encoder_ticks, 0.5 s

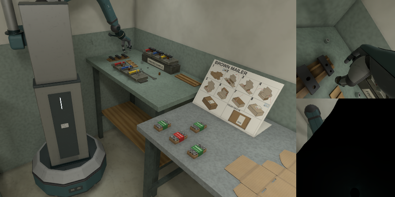R joints 70 62 92 -13 -10, 286 -584 926, -9 -8 -99, 48 -88 3, 32, tips 15 15 124, 15 79 126, 6 44 74. Torso joints 820. Base. Camera -1495 8 1536, 79 -36 -50, -39 -92 4
2840,2748,3097,1899,1930,32,15,15,124,15,79,126,6,44,74,820,0,0,2048

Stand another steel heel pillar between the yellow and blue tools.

2762,2850,2856,2056,2010,32,15,14,124,15,79,126,6,44,73,820,0,0,2048
